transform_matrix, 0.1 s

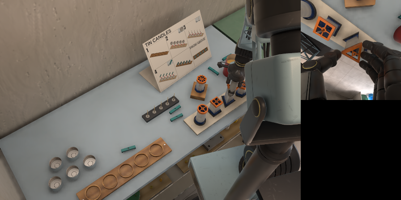R 551 -140 148, -1 0 -100, 80 -60 -1, 48, tips 0 -36 176, 30 36 178, 0 35 178, -30 35 178. Base. Camera -252 494 1349, 56 -14 -81, -25 -97 0
matrix: 0.595 0.803 -0.015 0.551 0.803 -0.595 -0.002 -0.140 -0.010 -0.011 -1.000 0.148; gripper: 0.048; thumb: 0.000 -0.036 0.176; index: 0.030 0.036 0.178; middle: 0.000 0.035 0.178; ring: -0.030 0.035 0.178
base: 0.000 0.000 0.000

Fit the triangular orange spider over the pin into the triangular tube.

matrix: 0.595 0.804 -0.014 0.551 0.804 -0.595 -0.001 -0.141 -0.009 -0.010 -1.000 0.134; gripper: 0.034; thumb: 0.000 -0.033 0.175; middle: 0.000 0.032 0.178; ring: -0.030 0.034 0.178
